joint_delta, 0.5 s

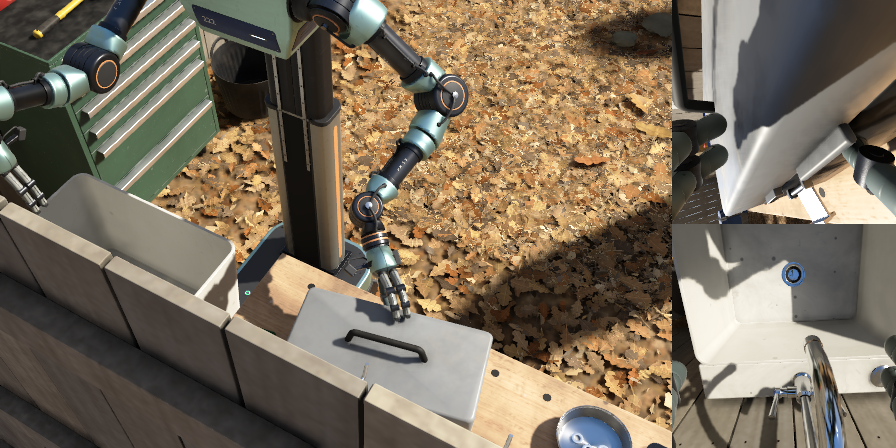R joints 58 0 58 0 -116 -90, 658 -237 1205, 0 0 -100, 0 100 0, 126, tips 0 -75 146, 12 74 147, -12 74 147. L joints -26 43 104 -27 -54 90, 434 580 1036, 60 65 -47, -32 -34 -88, 75, tips 0 47 146, 12 -45 147, -12 -46 147. Torso joints 929. Camera 1220 936 2376, -54 -34 -77, -50 86 -3

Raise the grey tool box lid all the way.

R499500501500500500500 L474579561557444523488t500492500i500506500m500506500
